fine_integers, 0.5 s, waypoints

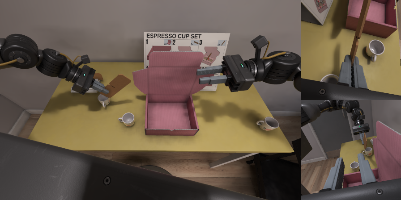R 437 -79 300, -21 96 -17, 98 21 0, 28. L 427 287 144, 15 -68 -72, -98 -22 1, 2. Base. Camera 120 16 582, 56 13 -82, 22 -98 0
43662,-7910,29997,-11637,-14400,-9799,2770,42705,28683,14432,19886,-15840,7973,209,0,0,0

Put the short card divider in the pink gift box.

43698,-7890,29984,-11642,-14397,-9798,2770,41006,8656,17818,15560,-12527,12173,0,-8,0,-1
